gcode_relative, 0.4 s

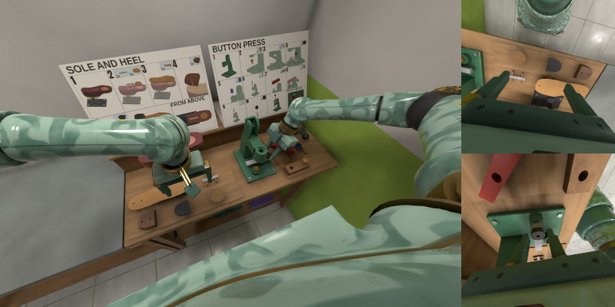R 426 -312 74, -7 41 -91, -99 -15 0, 35. L 347 20 182, 0 0 -100, 0 100 0, 110. Base. Camera 128 -26 601, 55 -21 -81, -35 -94 0

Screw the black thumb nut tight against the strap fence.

T1 G91 G1 X-0.1 Y0.5 Z0.6 A0.4 B-0.3 C43.0 S35.3
